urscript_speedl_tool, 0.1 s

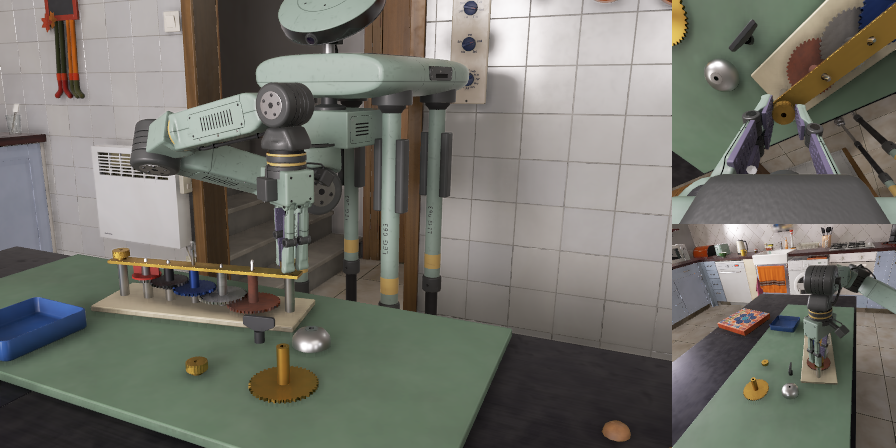R -79 276 908, 0 100 0, -57 0 82, 28. Base. Camera 395, 0 24 97, 100 0 0

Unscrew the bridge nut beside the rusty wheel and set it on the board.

speedl(in_tool([0.000, 0.000, 0.000, 0.00, 0.02, -1.97]), a=5)
rq_move(206)
set_base([0.000, 0.000, 0.00])
